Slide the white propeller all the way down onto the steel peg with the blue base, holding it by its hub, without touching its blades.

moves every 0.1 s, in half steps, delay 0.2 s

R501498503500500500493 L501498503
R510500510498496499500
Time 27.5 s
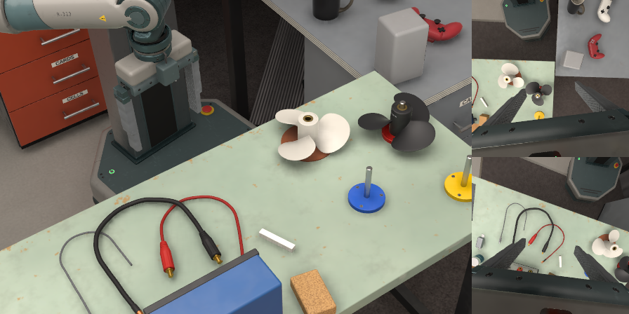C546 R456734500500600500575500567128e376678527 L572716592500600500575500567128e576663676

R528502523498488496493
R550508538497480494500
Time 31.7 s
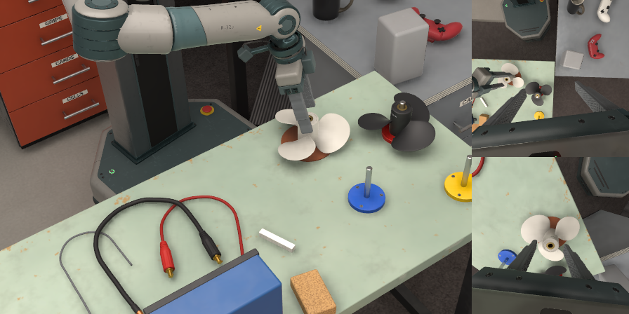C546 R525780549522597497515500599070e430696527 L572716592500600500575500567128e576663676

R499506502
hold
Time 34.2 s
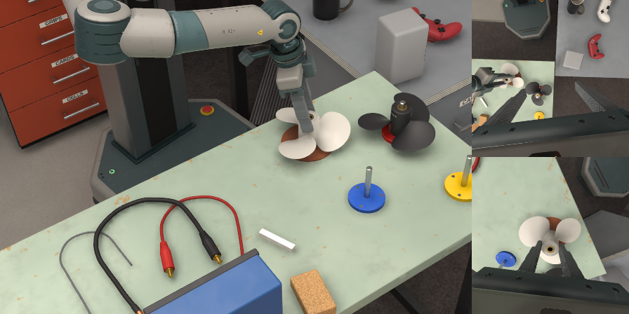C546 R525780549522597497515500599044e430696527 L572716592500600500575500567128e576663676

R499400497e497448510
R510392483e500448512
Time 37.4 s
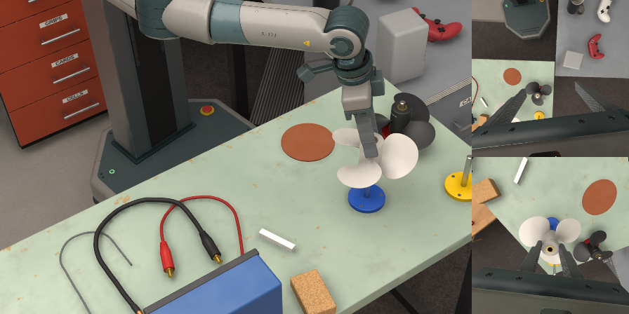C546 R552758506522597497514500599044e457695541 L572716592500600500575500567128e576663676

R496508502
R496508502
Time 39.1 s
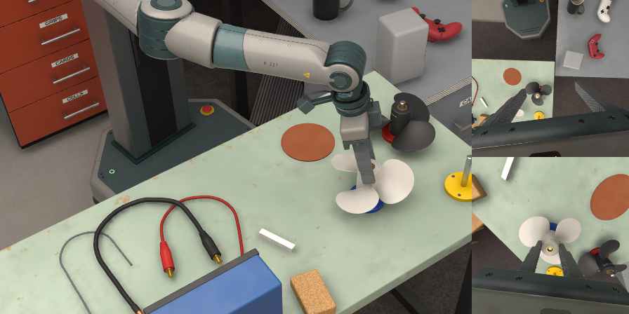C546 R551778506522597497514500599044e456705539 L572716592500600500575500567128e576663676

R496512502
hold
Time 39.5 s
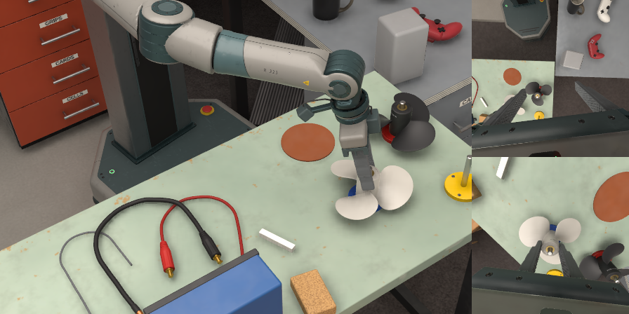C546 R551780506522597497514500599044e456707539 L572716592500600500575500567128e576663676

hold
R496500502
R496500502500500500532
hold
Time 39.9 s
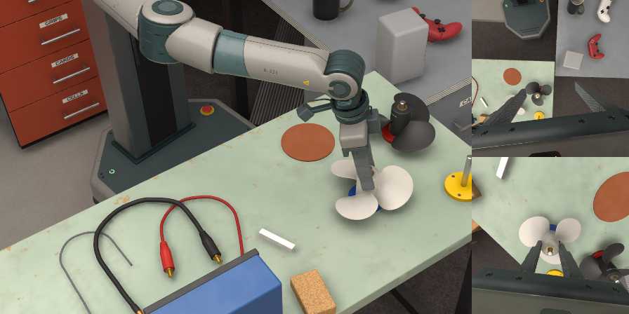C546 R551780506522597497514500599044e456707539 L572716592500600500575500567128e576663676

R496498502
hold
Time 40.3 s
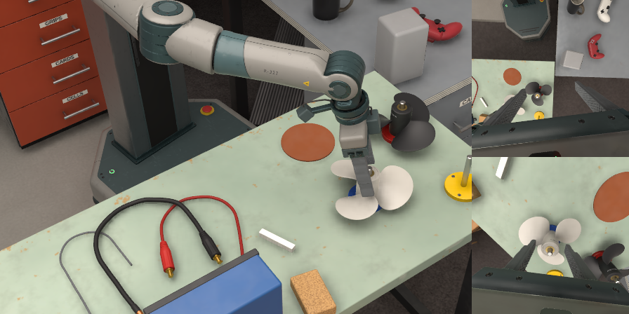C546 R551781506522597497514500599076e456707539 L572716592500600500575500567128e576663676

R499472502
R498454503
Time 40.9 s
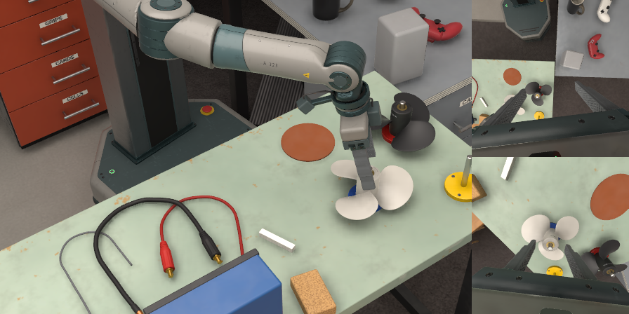C546 R551773506522597497514500599076e456702539 L572716592500600500575500567128e576663676

R496404502e518452520
R497418501e522460522
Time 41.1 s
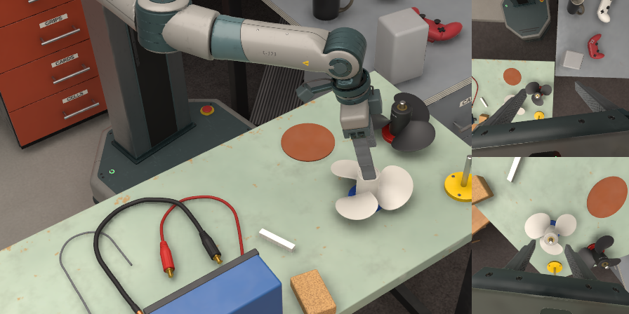C546 R551764506522597497514500599076e456697540 L572716592500600500575500567128e576663676

R496436502
R498460503
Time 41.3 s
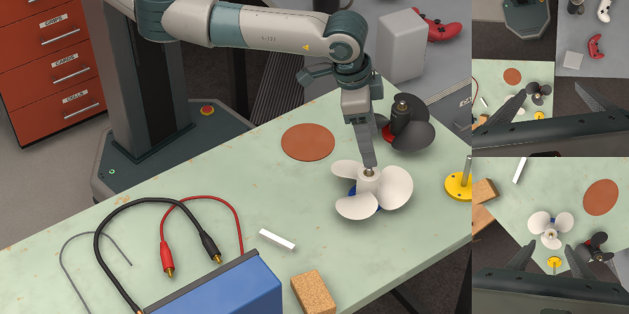C546 R551756506522597497514500599076e457693541 L572716592500600500575500567128e576663676

hold
hold
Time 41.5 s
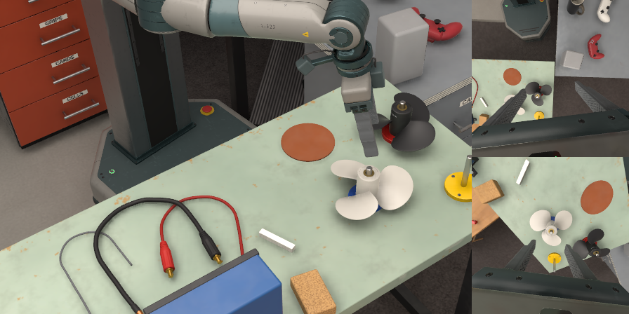C546 R551750506522597497514500599076e457691542 L572716592500600500575500567128e576663676

R497496501
hold
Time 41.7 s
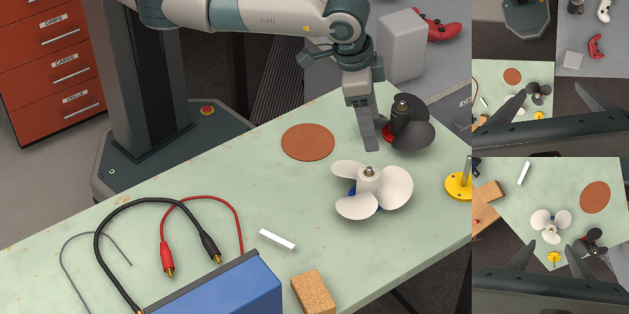C546 R551749506522597497514500599076e458691542 L572716592500600500575500567128e576663676

hold
hold
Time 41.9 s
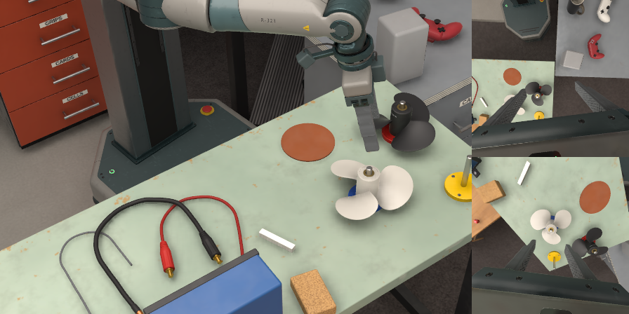C546 R551749506522597497514500599076e458691542 L572716592500600500575500567128e576663676

hold
hold
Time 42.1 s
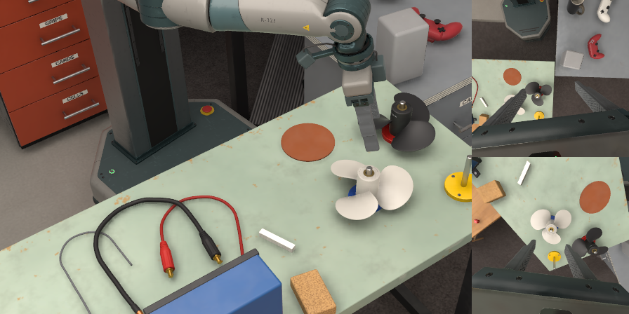C546 R551749506522597497514500599076e458690542 L572716592500600500575500567128e576663676

hold
hold
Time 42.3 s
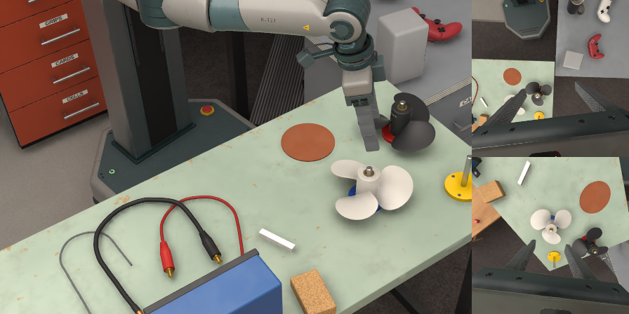C546 R551749506522597497514500599076e458690542 L572716592500600500575500567128e576663676

hold
hold
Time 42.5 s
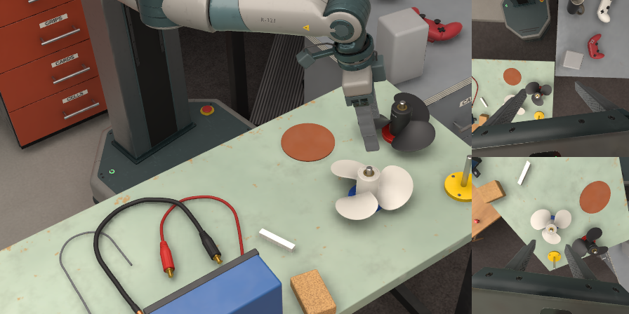C546 R551749506522597497514500599076e458690542 L572716592500600500575500567128e576663676

hold
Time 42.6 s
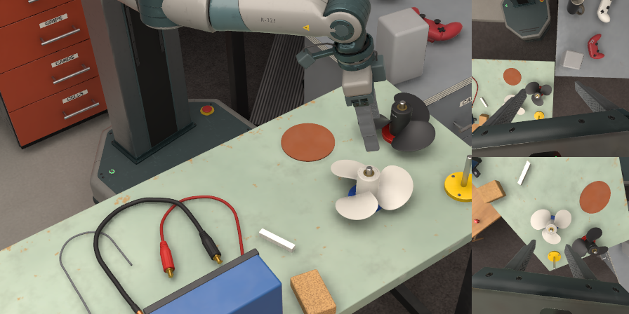C546 R551749506522597497514500599076e458690542 L572716592500600500575500567128e576663676

hold
hold
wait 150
done
